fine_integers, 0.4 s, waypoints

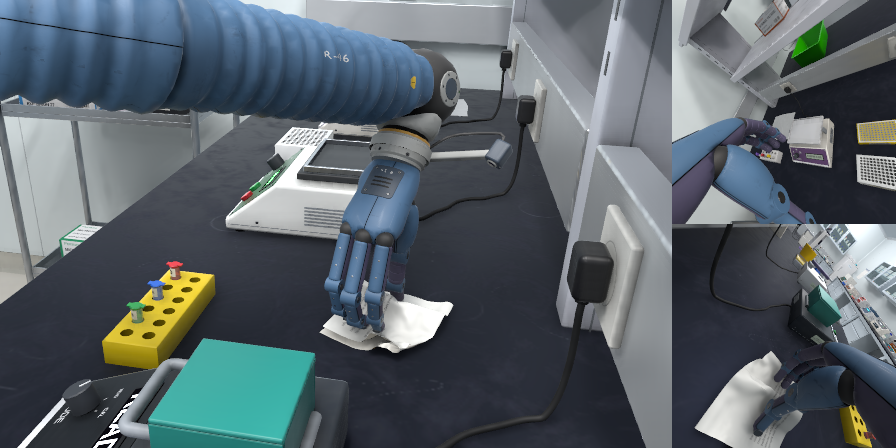R 619 -736 24, 1 1 -100, -88 -47 -2, 52, tips 16 7 144, 23 74 143, 6 74 142, -11 76 137. L 843 -83 374, 0 0 -100, -100 0 0, 116, tips 15 27 139, 23 -111 142, 6 -111 142, -10 -112 137. Camera 239 -1185 373, 52 75 -40, 83 -56 2
61907,-73588,2413,-26766,16161,-118,5224,1587,656,14369,2271,7375,14261,575,7384,14242,-1063,7583,13743,84265,-8340,37445,22250,-22177,14,11620,1519,2680,13883,2302,-11088,14217,602,-11088,14208,-1047,-11158,13744

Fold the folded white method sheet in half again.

62058,-73783,2967,-26671,16302,-79,5428,1581,637,14346,2311,7615,14237,573,7634,14257,-1063,7761,13735,84274,-8356,37433,22233,-22188,-35,11620,1519,2680,13883,2302,-11088,14217,602,-11088,14208,-1047,-11158,13744
